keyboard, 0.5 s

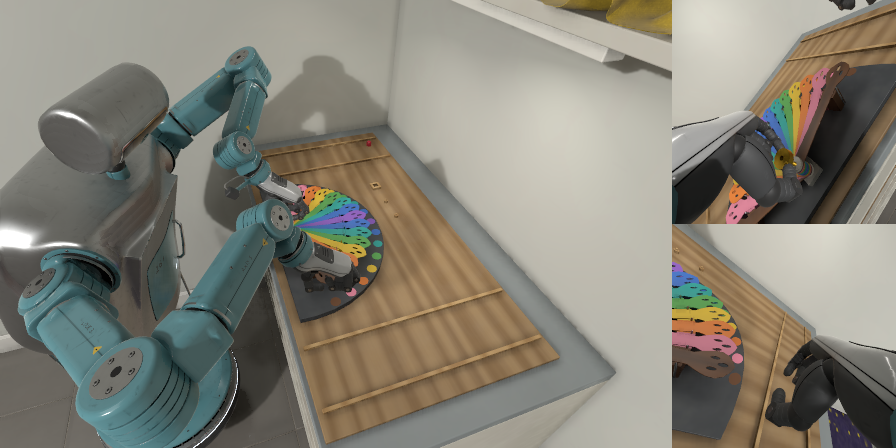R -6 596 464, 0 100 0, 100 0 6, 13, tips 17 27 107, 17 67 108, 6 43 74. L -116 629 711, -2 100 3, -100 -2 -6, 11, tips 17 -28 107, 18 -64 108, 7 -43 65. Base. Camera 719, 1 67 74, 100 -1 0

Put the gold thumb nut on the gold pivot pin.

L> a1 f10 w1 k1 l1 x11 thumb 0 -3 -1 index 1 3 -1 middle 0 -1 -2
